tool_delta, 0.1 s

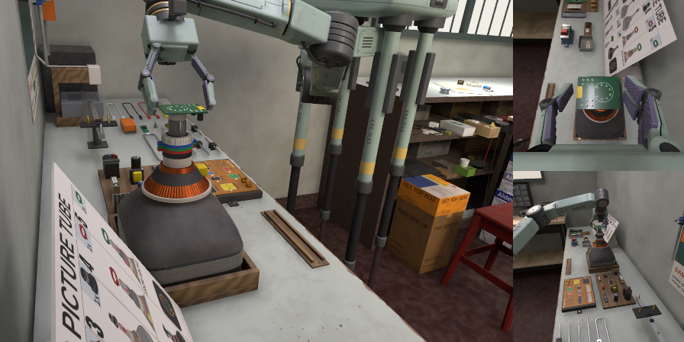R -110 150 640, 28 74 -61, -91 0 -42, 83. Base. Camera 1209, 3 38 93, 100 -8 0

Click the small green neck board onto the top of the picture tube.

R497500495500500500500 B500500500
